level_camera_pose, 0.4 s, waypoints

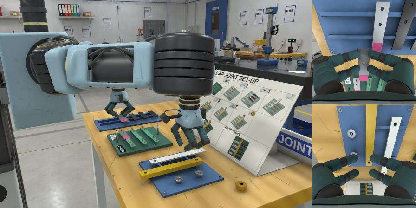R 92 338 670, 0 100 0, -40 0 92, 22, tips 19 -19 109, 19 19 109, -19 19 109, -19 -19 109. L -177 378 1088, -1 100 0, 92 1 39, 14, tips 19 15 109, 19 -16 109, -19 -16 109, -19 15 109. Base. Camera 425, -1 28 96, 100 2 0
R523584417500600500460500592022t500500500i500500500m500500500r500500500 L456594522499600500592501539014t500500500i500500500m500500500r500500500 B500500500

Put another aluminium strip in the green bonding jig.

Rr500499500 L472595497500600500592501539000t500496497i500507496m500507496r500494496
